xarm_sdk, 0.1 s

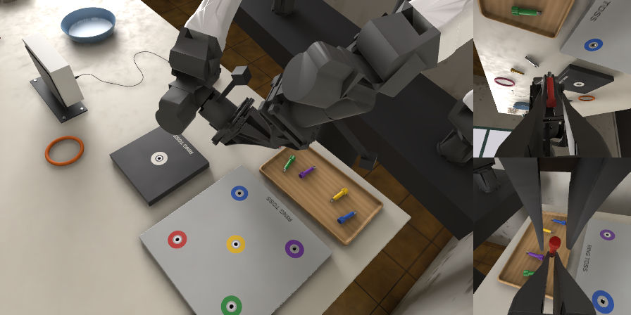R 403 124 913, -46 76 -46, 89 43 -17, 7. L 404 135 943, 28 -61 -74, 82 56 -15, 26. Camera 687 411 1406, -34 -48 -81, -85 53 4
right.set_servo_cartesian([403.3, 124.2, 913.1, -160.0, -60.6, 98.5])
right.set_gripper_position(76)
left.set_servo_cartesian([403.8, 135.3, 942.6, -168.7, 40.9, 131.6])
left.set_gripper_position(290)

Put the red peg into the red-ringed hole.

right.set_servo_cartesian([403.4, 124.3, 912.8, -160.2, -60.7, 98.7])
right.set_gripper_position(33)
left.set_servo_cartesian([404.2, 135.4, 942.7, -168.8, 41.0, 131.5])
left.set_gripper_position(234)
